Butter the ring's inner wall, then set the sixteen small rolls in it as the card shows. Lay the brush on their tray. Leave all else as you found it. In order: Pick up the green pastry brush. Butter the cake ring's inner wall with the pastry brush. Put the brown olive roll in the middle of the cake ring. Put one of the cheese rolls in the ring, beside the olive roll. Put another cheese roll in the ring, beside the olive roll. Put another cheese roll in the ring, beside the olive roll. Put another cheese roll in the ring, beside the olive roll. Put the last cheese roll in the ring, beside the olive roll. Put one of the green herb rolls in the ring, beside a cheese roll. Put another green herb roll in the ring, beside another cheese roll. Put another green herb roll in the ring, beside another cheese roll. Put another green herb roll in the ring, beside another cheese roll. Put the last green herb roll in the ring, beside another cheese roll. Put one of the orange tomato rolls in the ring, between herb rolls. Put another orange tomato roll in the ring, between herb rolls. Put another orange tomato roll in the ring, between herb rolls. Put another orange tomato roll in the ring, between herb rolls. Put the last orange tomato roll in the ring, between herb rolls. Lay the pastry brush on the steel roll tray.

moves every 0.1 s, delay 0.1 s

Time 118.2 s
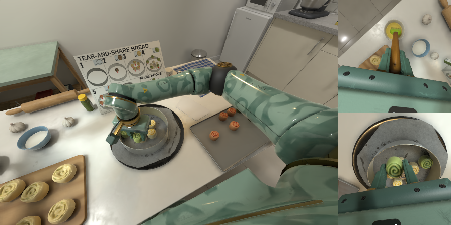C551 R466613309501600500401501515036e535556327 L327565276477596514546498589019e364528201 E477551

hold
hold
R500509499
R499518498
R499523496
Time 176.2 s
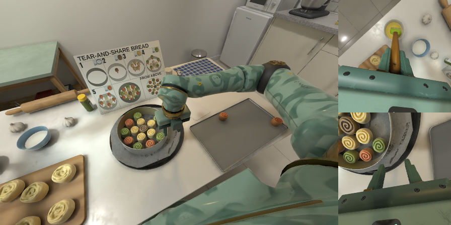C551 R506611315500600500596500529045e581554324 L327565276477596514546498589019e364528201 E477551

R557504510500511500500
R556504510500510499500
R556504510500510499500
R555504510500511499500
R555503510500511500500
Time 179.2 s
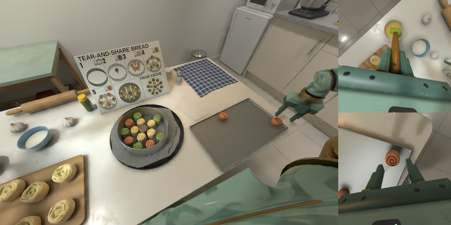C551 R636624338500600500584500446050e627534278 L327565276477596514546498589019e364528202 E477551

R499525501501500500497
R500513499
R500503499
hold
R500500500500500499497
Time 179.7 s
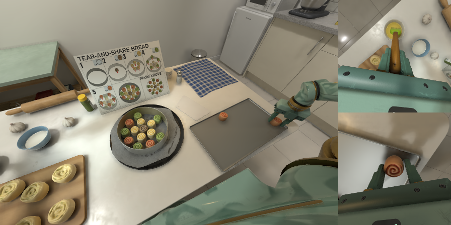C551 R635633339500600501584501446045e626536280 L327565276477596514546498589019e364528201 E477551

hold
R500500500500500500497
hold
R501496499
R500480499
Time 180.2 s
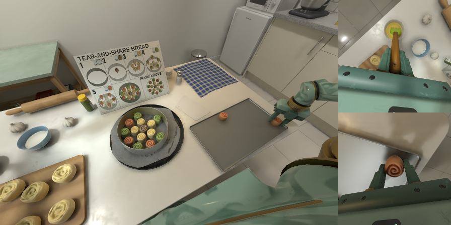C551 R635633339500600500584500446040e627536280 L327565276477596514546498589019e364528201 E477551

R499462500500500500497
R492453500500499500496
R483455500500498500509
R467469501499498500497e502495491
R454484502499497500500
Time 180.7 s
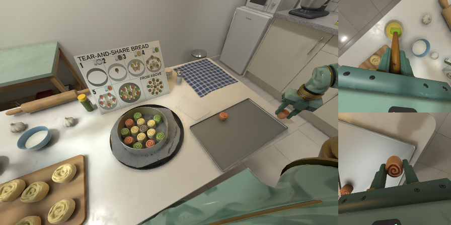C551 R630613339501600501585500447038e629529272 L327565276477596514546498589019e364528202 E477551

R447494504500496501500
R445499503500496501500
R444500502499496501500
R444500503500496500500
R444501503500496500500
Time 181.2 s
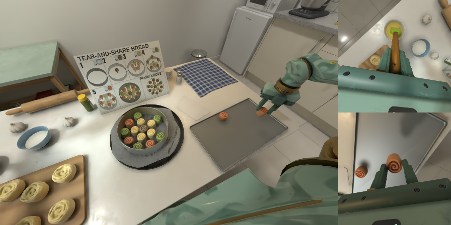C551 R601611341500600500588500453036e627532279 L327565276477596514546498589019e364528201 E477551

R445501502500496501500
R445501502500495501500
R445501503500495500500
R445500503500496500500
R445500503500496501500
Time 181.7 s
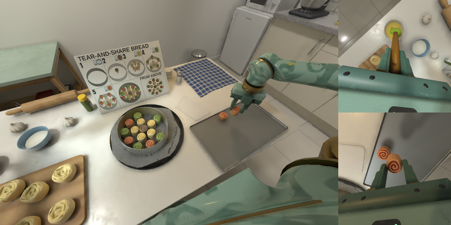C551 R570612343501600501592500461036e619541295 L327565276477596514546498589019e364528201 E477551

R445501503500496501500e473515534
R445501503500496500500e468514535
R445500503500496500500
R445500502500496501500
R445500502500496501500
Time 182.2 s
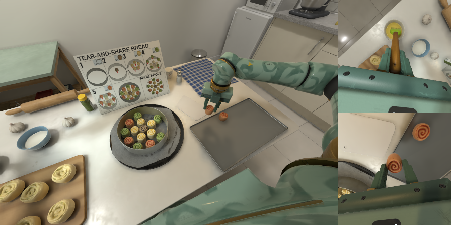C551 R540612345500600500595500468036e601549313 L327565276477596514546498589019e364528201 E477551

R445500503500496500500
R445500503500496500500
R445500503500496500500
R445500502501496501500
R445500502501496501500
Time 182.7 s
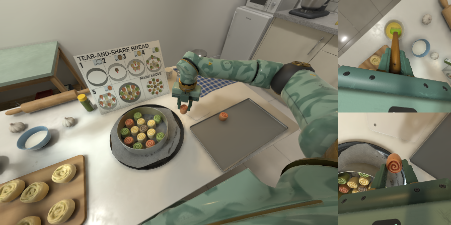C551 R510612347501600500597499475036e576554326 L327565276477596514546498589019e364528201 E477551

R445501503500495501500
R446501503500495500500
R449501503501496500500
R453499503501497501500
R462500502501497501500
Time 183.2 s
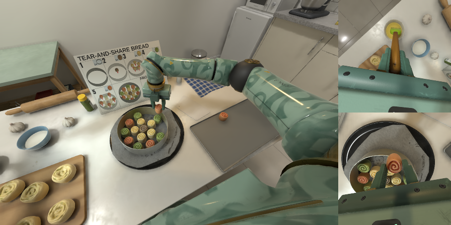C551 R481613349501600500598499483036e547554329 L327565276477596514546498589019e364528201 E477551

R473500501
R487500501
R497499501
hold
hold
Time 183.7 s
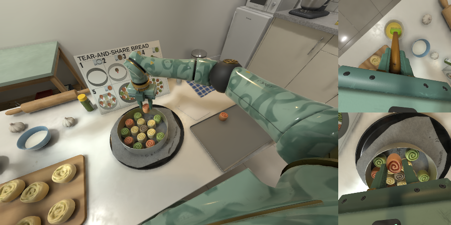C551 R471613350500600501599500485036e540554328 L327565276477596514546498589019e364528201 E477551

R500509498500499501500
R499518497
R500523499500499500500
R500525502
R501525503
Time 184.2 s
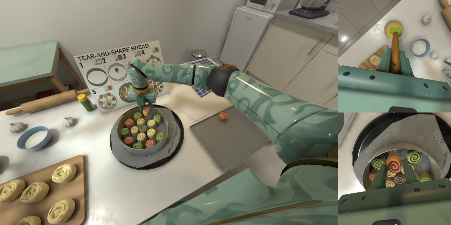C551 R471621350500600500599500486036e539559327 L327565276477596514546498589019e364528201 E477551

R501523503
R500519500
R500515497
R500511497
R500508499500500500509
